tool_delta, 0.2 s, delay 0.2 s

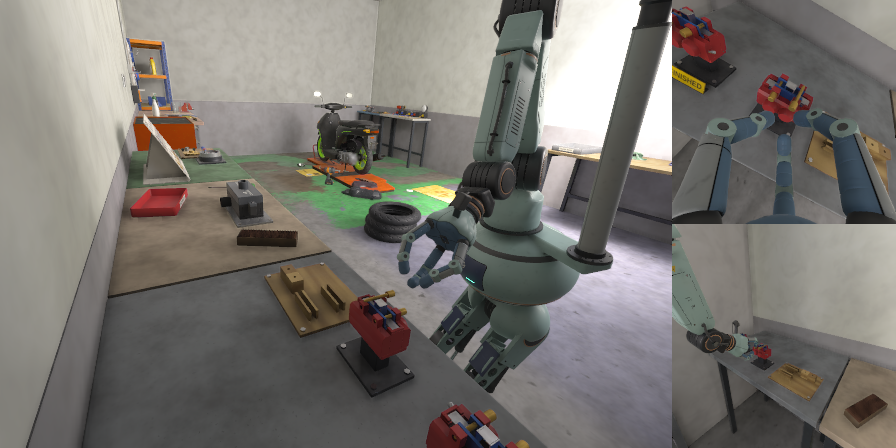R 148 287 475, -62 54 -57, -58 16 80, 26, tips 0 -21 146, 18 11 146, -18 11 146. Base. Camera 428, 2 38 92, 100 -4 0

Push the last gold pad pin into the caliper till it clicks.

R494503507486533465501t500500500i500500500m500500500 B500500500
